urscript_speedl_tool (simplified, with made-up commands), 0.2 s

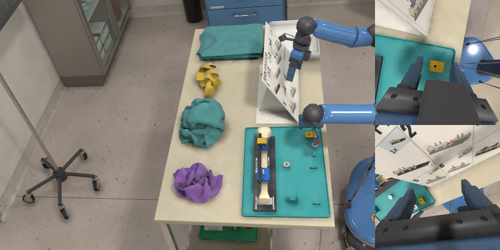R 244 1286 1483, -22 97 -6, 47 16 87, 94. L 278 1425 1294, 7 85 52, 99 0 -12, 59. Base. Camera 1504, -12 71 69, 99 17 0

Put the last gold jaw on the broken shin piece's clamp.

right: speedl(in_tool([0.000, 0.000, 0.000, 0.00, 0.00, 0.00]), a=5)
right: rq_move(0)
left: speedl(in_tool([0.002, 0.017, 0.014, 0.00, 0.00, 0.00]), a=5)
left: rq_move(94)
set_base([0.000, 0.000, 0.00])
